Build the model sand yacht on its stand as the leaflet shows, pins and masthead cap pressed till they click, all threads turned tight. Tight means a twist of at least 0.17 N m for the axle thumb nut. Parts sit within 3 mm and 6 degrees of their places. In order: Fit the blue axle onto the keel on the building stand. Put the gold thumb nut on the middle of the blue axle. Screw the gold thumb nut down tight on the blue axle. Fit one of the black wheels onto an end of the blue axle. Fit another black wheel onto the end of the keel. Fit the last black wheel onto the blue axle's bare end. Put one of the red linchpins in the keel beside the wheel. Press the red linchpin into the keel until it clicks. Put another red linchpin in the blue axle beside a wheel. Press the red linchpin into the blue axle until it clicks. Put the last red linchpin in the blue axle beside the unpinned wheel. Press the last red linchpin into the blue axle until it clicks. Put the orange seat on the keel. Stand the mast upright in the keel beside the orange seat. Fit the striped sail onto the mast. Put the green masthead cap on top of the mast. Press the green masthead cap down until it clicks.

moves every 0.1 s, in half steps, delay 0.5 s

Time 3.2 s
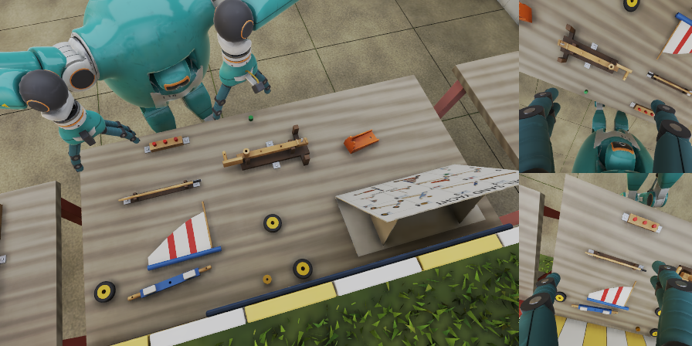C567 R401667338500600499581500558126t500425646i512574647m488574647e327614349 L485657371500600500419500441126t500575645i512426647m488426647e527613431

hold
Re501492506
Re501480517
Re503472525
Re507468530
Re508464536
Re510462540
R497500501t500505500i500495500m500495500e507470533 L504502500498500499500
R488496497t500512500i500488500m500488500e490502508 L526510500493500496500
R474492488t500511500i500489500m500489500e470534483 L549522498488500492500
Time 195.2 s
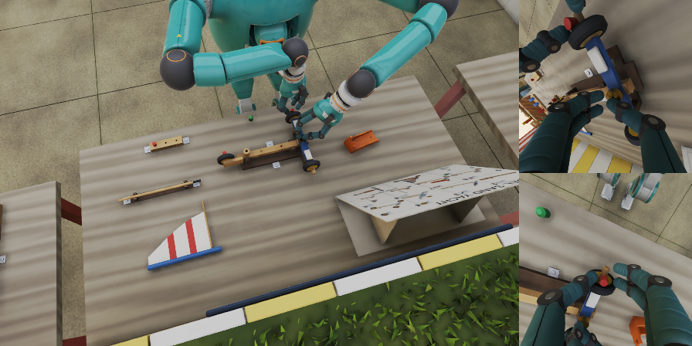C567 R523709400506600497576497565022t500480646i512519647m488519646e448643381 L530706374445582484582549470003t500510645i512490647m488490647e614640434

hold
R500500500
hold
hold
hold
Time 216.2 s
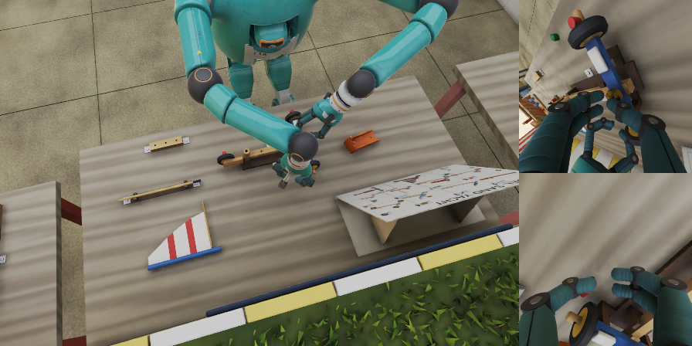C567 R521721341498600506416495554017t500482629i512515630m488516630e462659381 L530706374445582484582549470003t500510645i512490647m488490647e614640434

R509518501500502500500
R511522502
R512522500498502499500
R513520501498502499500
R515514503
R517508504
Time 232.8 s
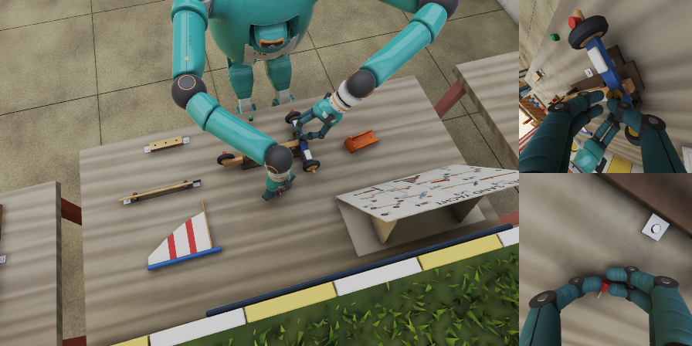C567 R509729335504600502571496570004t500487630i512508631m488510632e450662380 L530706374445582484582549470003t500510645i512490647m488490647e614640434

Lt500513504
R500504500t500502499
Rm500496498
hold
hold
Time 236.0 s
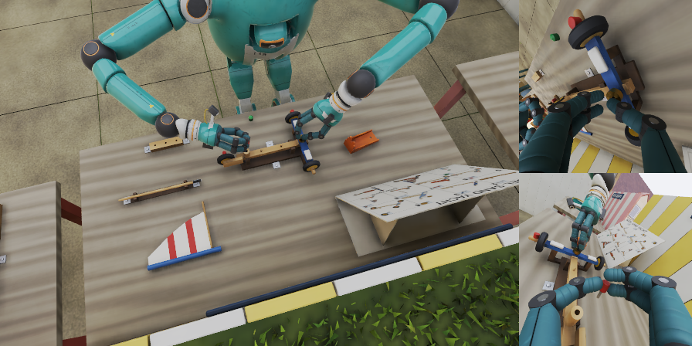C567 R487695360598511486494445417003t500488629i512506629m488509631e378677420 L530706374445582484582549470003t500510645i512490647m488490647e614640434

R498502499
R498506499
R499510497
R501512498
R500510500
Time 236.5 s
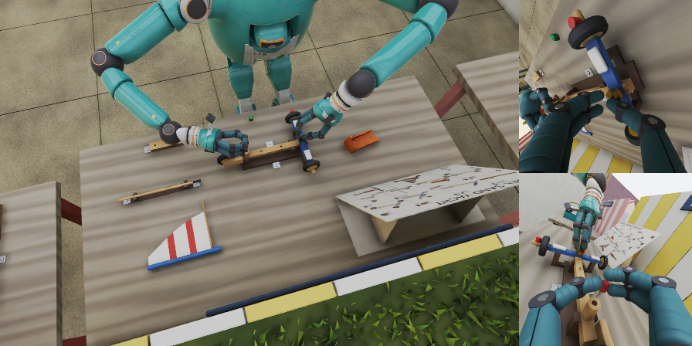C567 R487701361599507485490449414003t500487629i512506629m488509630e378681421 L530706374445582484582549470003t500510645i512490647m488490647e614640434

R498510499
R499512497
R501512498
R501510498 Lt500513504
R498510499
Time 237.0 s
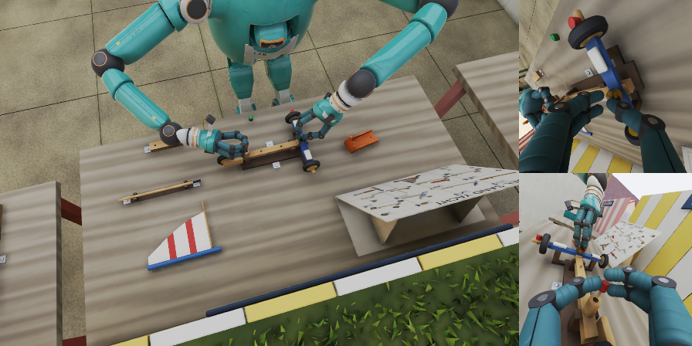C567 R486703360599507485491449414003t500487629i512506629m488509630e379682421 L530706374445582484582549470003t500510645i512490647m488490647e614640434

R498512499
R500510500t500503499i500499500m500496498
R501508498
R501508498
R500506500
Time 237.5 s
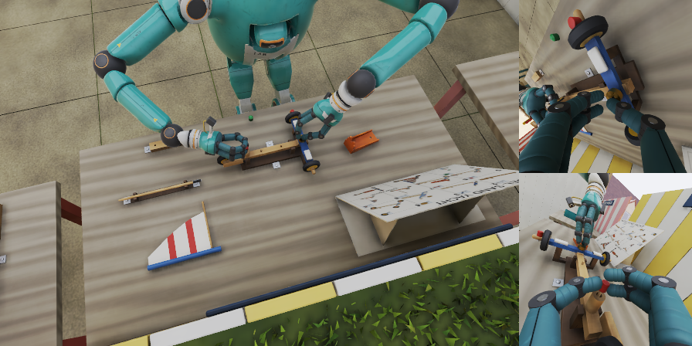C567 R486705360599507485491449414003t500487629i512506629m488509630e379684422 L530706374445582484582549470003t500510645i512490647m488490647e614640434

R500500500
hold
R501500498
hold
hold
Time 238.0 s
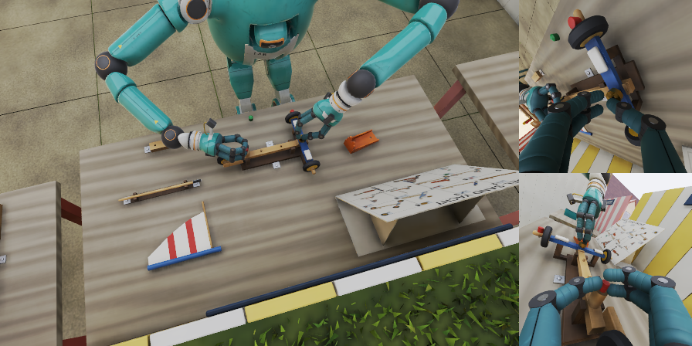C567 R486707360599507485491449414002t500488629i512505629m488509630e380685422 L530706374445582484582549470003t500510645i512490647m488490647e614640434

hold
Rm500497499
Rt500501499m500499499
Rt500499500m500501500
Rt500498500i500502500m500502500
Rt500497500i500504500m500503500
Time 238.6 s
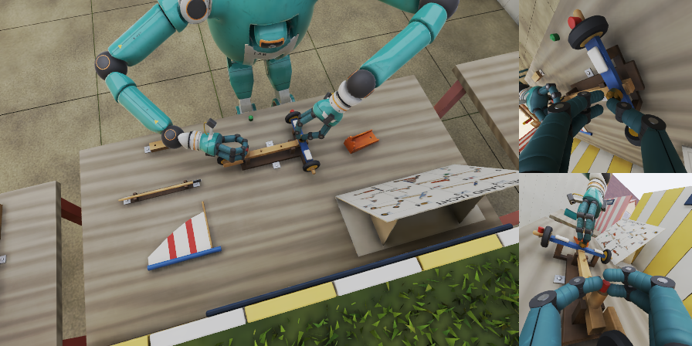C567 R486707360599507485491449414002t500488630i512505629m488509630e380685422 L530706374445582484582549470003t500510645i512490647m488490647e614640434

Rt500496500i500505500m500504500
Rt500489500i500513501m500510500
Rt500489501i500512501
Rt500495500i500509501
Rt500500499
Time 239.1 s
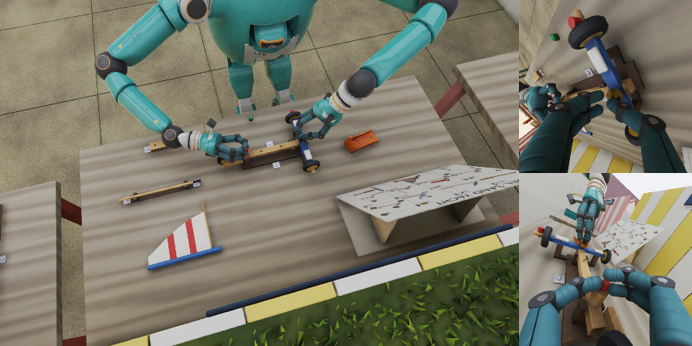C567 R486707360599507485491449414005t500486630i512506629m488511631e380685422 L530706374445582484582549470003t500510645i512490647m488490647e614640434

hold
hold
hold
hold
Lt500513505
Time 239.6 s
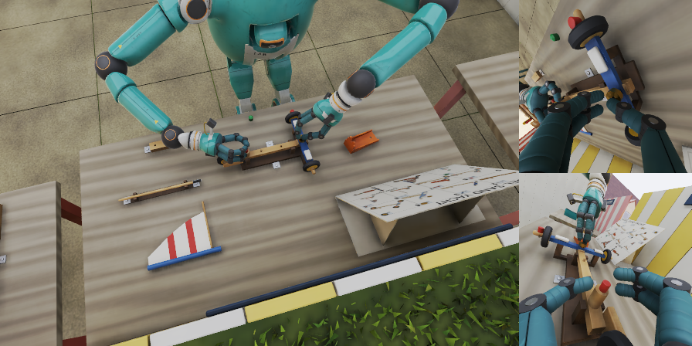C567 R486707360599507485491449414027t500476630i512520630m488521631e380685422 L530706374445582484582549470003t500510645i512490647m488490647e614640434

R500500500
R500498500
R501490498
R499480497
R498468499
R493456500
R490448501
R490446501
R493462500
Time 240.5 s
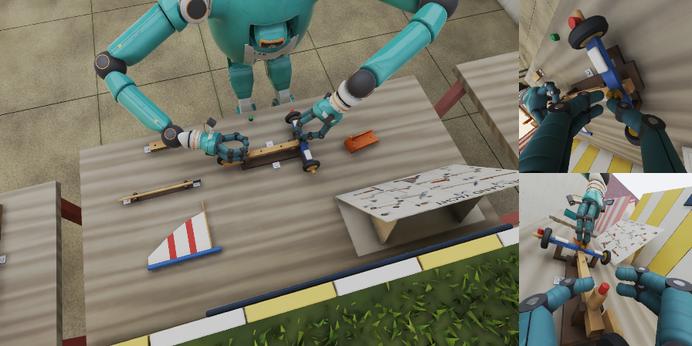C567 R486705360599507485491449414026t500477629i512520630m488521631e379683421 L530706374445582484582549470003t500510645i512490647m488490647e614640434

hold
R499498497 Lt500512504
hold
hold
hold
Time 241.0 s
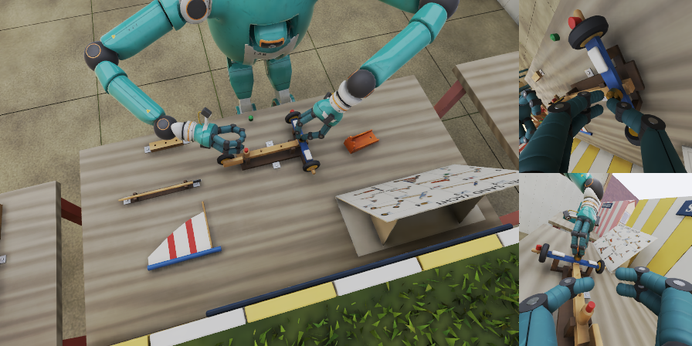C567 R484692361599507485491449414026t500477629i512520630m488521631e376674422 L530706374445582484582549470003t500510645i512490647m488490647e614640434

Rt500500502i500502502m500501501
Rt500491510i500511510m500510509
Rt500475517i500529517m500528517
Rt500457514i500543514m500543514
Rt500460506i500537506m500537506
hold
Rt500488498i500512498m500512498
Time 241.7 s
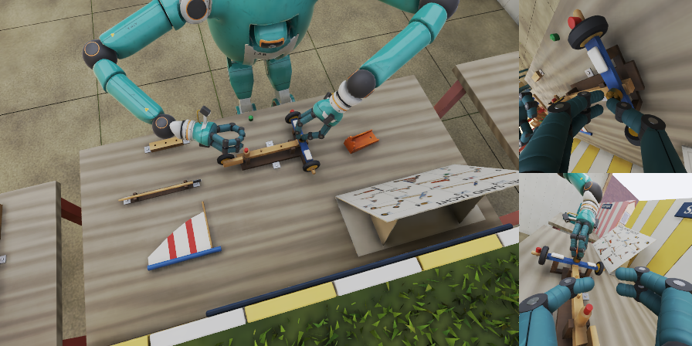C567 R484692361599507485491449414028t500477630i512521632m488522632e376674422 L530706374445582484582549470003t500510645i512490647m488490647e614640434

Rt500495499
hold
hold
R500500500481496511500t500509500i500492500m500492500
R499500497457492522500t500512500i500488500m500488500
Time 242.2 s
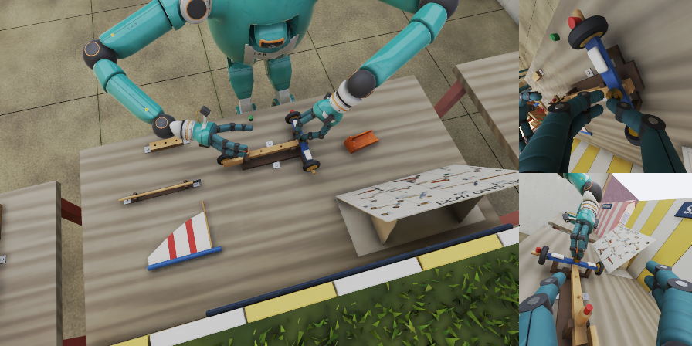C567 R484692361599507485491449414123t500428646i512568648m488569647e376674422 L530706374445582484582549470003t500510645i512490647m488490647e614640434

R499500497438486534500t500511500i500489500m500488500
R499502497427482539500t500508500i500489500m500489500
R501500498421478542500t500507500i500489500m500489500
R501500498418472542500t500506500i500489500m500489500 Lt500513504
R499500497417466544500t500506500i500489500m500489500
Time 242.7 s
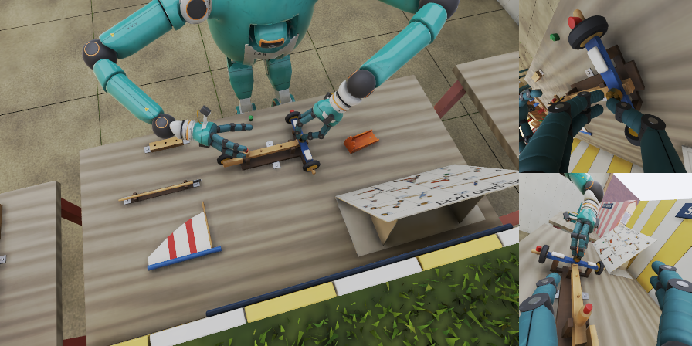C567 R484692361598511486495441420121t500430646i512568647m488568647e376671421 L530706374445582484582549470003t500510645i512490647m488490647e614640434

R499500497419460545500t500507500i500489500m500489500
R501500498424454544500t500508500i500489500m500488500 Lt500513505
R501502498427450543500t500508500i500489500m500488500
R502502497430444543500t500509500i500488500m500488500
R502502497435440542500t500509500i500488500m500488500
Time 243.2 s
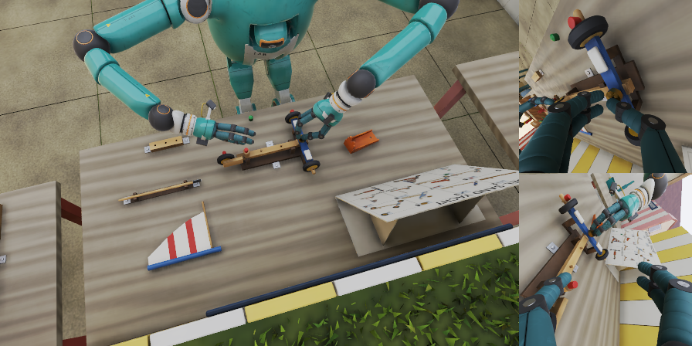C567 R484693360592539489536409480090t500443646i512551647m488550647e378659417 L530706374445582484582549470003t500510645i512490647m488490647e614640434

R502502497438434541500t500509500i500488500m500488500
R502500497442430541500t500511500i500487500m500488500
R502500497448426540500t500512500i500494500m500494500
R502502497451422540500t500513500i500494500m500495500
R502502497456418538500t500513499
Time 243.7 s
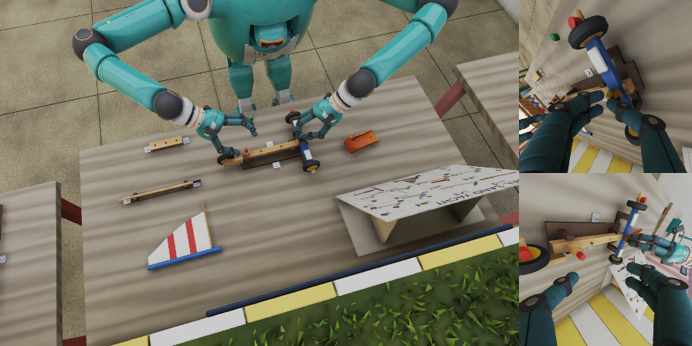C567 R484693360574567492557444560061t500455646i512534647m488533647e383657410 L530706374445582484582549470003t500510645i512490647m488490647e614640434

R502502497462416537500t500503499i500495499m500496499
R504502498469412537500t500504500i500499500m500499500
R502502497473410538500t500503499i500498499m500498499
R503504495479410536500t500507498i500497499m500496499
R502504497484410535500t500502500i500501500m500501500
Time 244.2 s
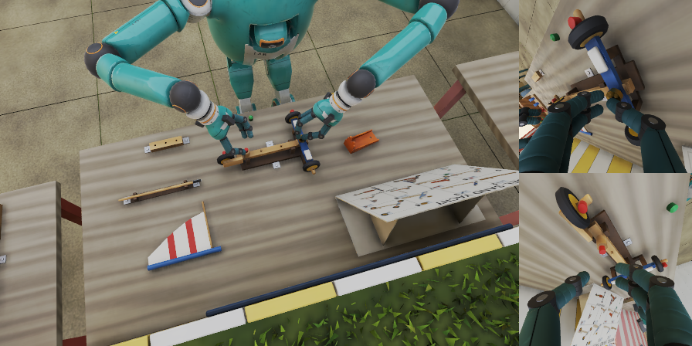C567 R484694359548587495509500600031t500473646i512521647m488520647e395658398 L530706374445582484582549470003t500510645i512490647m488490647e614640434

R504506498489414531500
R504512498494424527500t500499501e540476483
R501528498496452517500e520482491 Lt500513504
R498538499497480508500e507502497
R498530499e500512500
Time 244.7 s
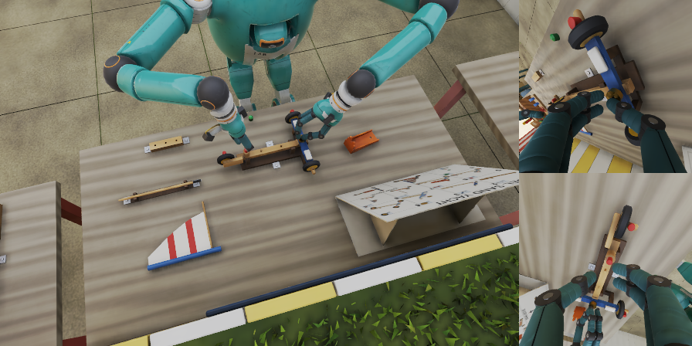C567 R484695359518598500431512572019t500480644i512517646m488517646e411657388 L530706374445582484582549470003t500510645i512490647m488490647e614640434

R501510498e500502500
hold
hold
hold
hold
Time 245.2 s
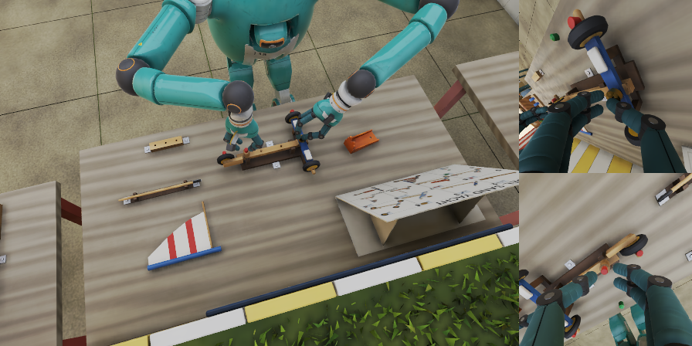C567 R484701359500600500405500532022t500480645i512519647m488519646e416656386 L530706374445582484582549470003t500510645i512490647m488490647e614640434

R501510498
R502520497
R502524497
R501520498 Lt500513505
hold
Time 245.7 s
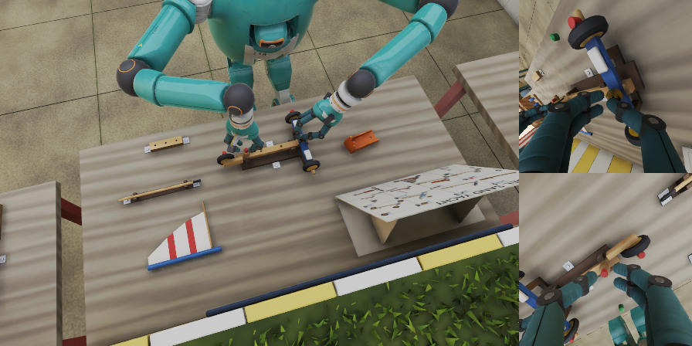C567 R484701359500600500405500533022t500480645i512519647m488519646e416656386 L530706374445582484582549470003t500510645i512490647m488490647e614640434

hold
hold
R498504499
R498506499500498500500
hold
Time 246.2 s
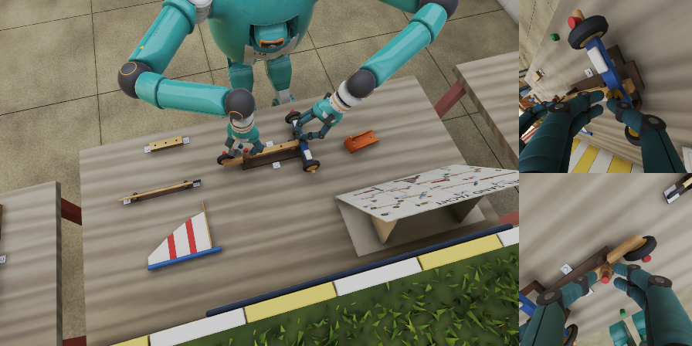C567 R484706358500600500405500533022t500480645i512519647m488519646e416658386 L530706374445582484582549470003t500510645i512490647m488490647e614640434

hold
hold
Rt500508500m500495501
hold
hold
Rm500494500
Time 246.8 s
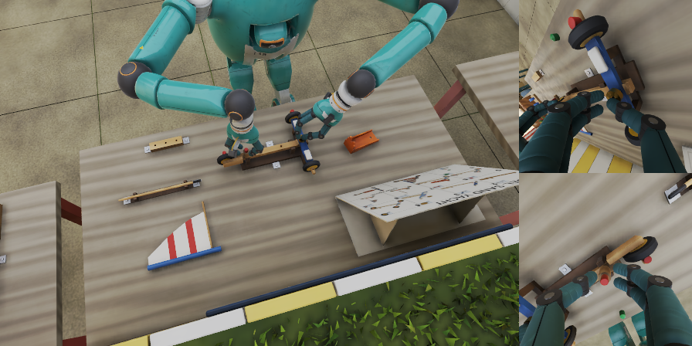C567 R484706358500600500405500532022t500480645i512519647m488519646e416658386 L530706374445582484582549470003t500510645i512490647m488490647e614640434

Rm500493499
hold
Rm500494499 Lt500512505
Rm500493498
Rt500502499m500492497
Rt500503499m500491496 Lt500513504
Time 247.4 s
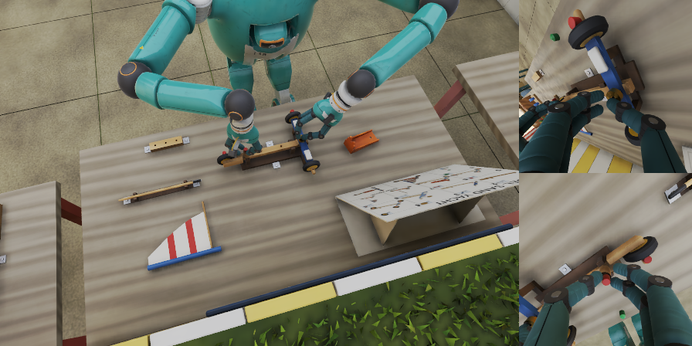C567 R484706358500600500405500532011t500487645i512519647m488512647e416658386 L530706374445582484582549470003t500510645i512490647m488490647e614640434

R501502498t500504499m500490496
Rt500505499
R501500498
R501490498
R501476498
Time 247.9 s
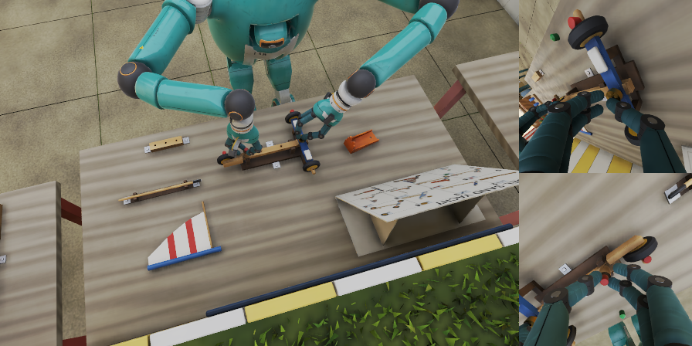C567 R484706358500600500405500532010t500487646i512519647m488509647e416658386 L530706374445582483582549470003t500510645i512490647m488490647e614640434

R503466502
R507466507t500501499m500499499
R516474515t500501498m500498498
R519484519m500497498
R511492512t500503497m500495497
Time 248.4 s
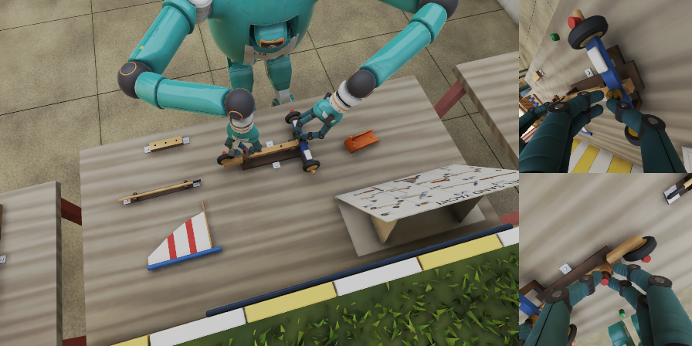C567 R484704358500600500405500532009t500487646i512519647m488509647e416657386 L530706374445582484582549470003t500510645i512490647m488490647e614640434

Rt500504498m500494498
R500502500m500493498
hold
hold
hold
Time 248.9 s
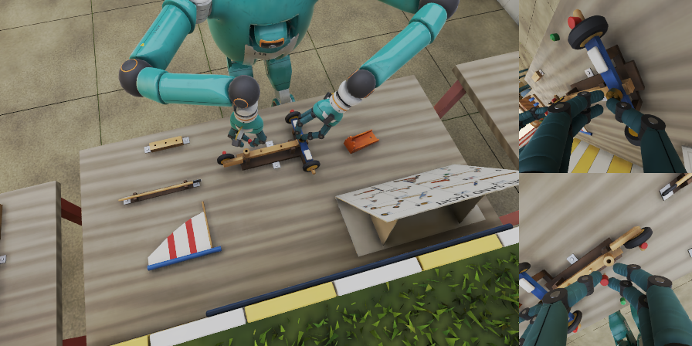C567 R487698362500600500405500532010t500487645i512519647m488509646e418655385 L530706374445582484582549470003t500510645i512490647m488490647e614640434

R507488497500498500500
R516474494500492500500e518478495
R538470486502478501500e537464491
R558474476502464501500
R582482469502452501500e588476481
